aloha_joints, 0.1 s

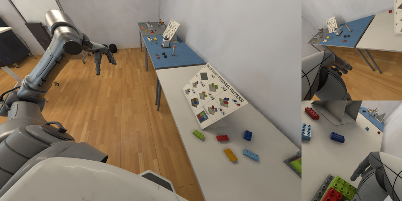R joints 33 77 -46 59 128 -56 -73, 562 -666 55, 1 1 -100, 75 66 1, 30, tips 13 19 134, 16 83 135, 7 46 75, -11 44 66. L joints 13 70 20 133 71 -99 38, 495 457 367, 0 0 -100, -100 0 0, 104, tips 9 10 133, 25 -112 135, 7 -113 135, -11 -113 131. Torso joints 729. Base. Camera 126 31 665, 61 27 -75, 40 -91 0
[0.226, 1.221, 0.342, 2.327, 1.236, -1.727, 0.656, 1.00, 0.009, 0.010, 0.133, 0.025, -0.112, 0.135, 0.007, -0.113, 0.135, -0.011, -0.113, 0.131, 0.569, 1.347, -0.809, 1.021, 2.238, -0.977, -1.279, 0.29, 0.013, 0.019, 0.134, 0.016, 0.083, 0.135, 0.007, 0.046, 0.075, -0.011, 0.044, 0.066, 0.729, 0.000, 0.000, 0.000]

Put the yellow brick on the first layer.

[0.223, 1.220, 0.344, 2.328, 1.235, -1.726, 0.655, 1.00, 0.009, 0.010, 0.133, 0.025, -0.112, 0.135, 0.007, -0.113, 0.135, -0.011, -0.113, 0.131, 0.562, 1.447, -0.866, 1.218, 2.237, -0.836, -1.114, 0.30, 0.013, 0.017, 0.134, 0.016, 0.083, 0.135, 0.006, 0.047, 0.079, -0.011, 0.043, 0.070, 0.729, 0.000, 0.000, 0.000]
